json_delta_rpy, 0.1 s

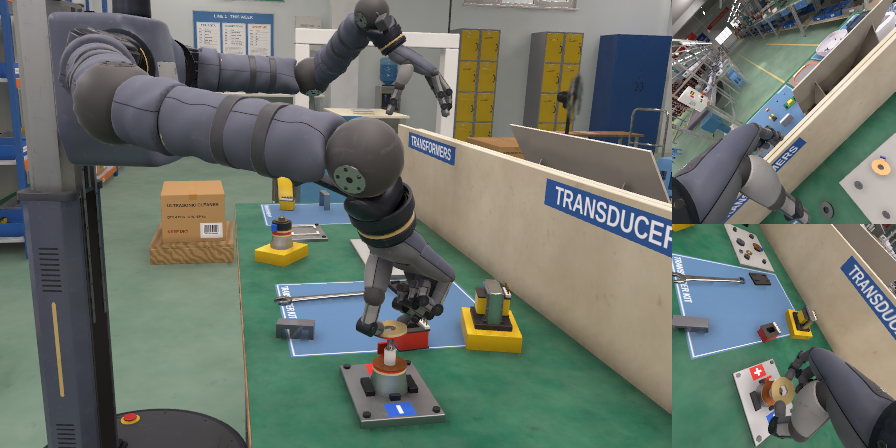R 520 -592 76, -11 -8 -99, 67 73 -13, 19, tips 17 22 108, 17 68 108, 6 45 63, -10 43 55, -22 42 50. L 616 88 284, 0 0 -100, -100 0 0, 96, tips 15 12 123, 21 -106 124, 4 -106 125, -13 -107 122, -28 -104 102. Base. Camera 464 -1218 358, -1 97 -24, 100 2 2

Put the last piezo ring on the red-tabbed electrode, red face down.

{"right": {"position": {"x": 0.3, "y": -0.1, "z": -1.2}, "rotation": {"roll": -0.6, "pitch": 1.3, "yaw": 0.0}, "grip": 0.05}}
